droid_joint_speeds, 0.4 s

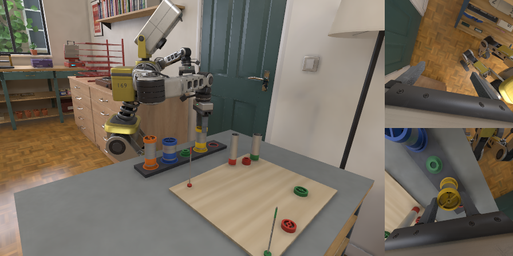R joints 85 84 -83 134 -89 92 36, 300 -310 118, 0 0 -100, -24 97 0, 53. L joints 102 86 -74 133 -70 99 3, 299 295 226, 11 -13 -98, -74 -68 0, 110. Torso joints 313. Base. Camera 145 -1204 427, 12 94 -32, 99 -11 4

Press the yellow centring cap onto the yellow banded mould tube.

[-0.09, 0.01, -0.06, -0.01, -0.10, -0.10, -0.02, 0.61, 0.00, -0.02, 0.00, -0.01, 0.00, 0.00, 0.01, 0.00, -0.001, 0.000, 0.000, 0.000]
